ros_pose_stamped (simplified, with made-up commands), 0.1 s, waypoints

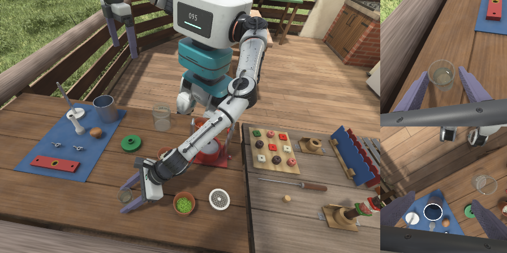R 422 -126 333, 0 0 -100, 0 100 0, 128. L 743 277 33, 61 -35 -71, -50 -87 0, 68. Base. Camera 764 568 670, -51 -44 -74, -70 71 6
right_pose: {position: {x: 0.4219, y: -0.1256, z: 0.3334}, orientation: {x: 0.000, y: 1.000, z: 0.000, w: 0.000}}
right_gripper: {position: 0.1280}
left_pose: {position: {x: 0.7425, y: 0.2767, z: 0.0333}, orientation: {x: 0.892, y: -0.239, z: 0.369, w: 0.100}}
left_gripper: {position: 0.0680}
base: {forward: 0.0000, left: 0.0000, turn_left: 0.000}

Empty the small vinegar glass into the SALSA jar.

right_pose: {position: {x: 0.4221, y: -0.1265, z: 0.3336}, orientation: {x: 0.000, y: 1.000, z: 0.000, w: 0.000}}
left_pose: {position: {x: 0.7425, y: 0.2770, z: 0.0335}, orientation: {x: 0.893, y: -0.239, z: 0.367, w: 0.099}}
left_gripper: {position: 0.0320}
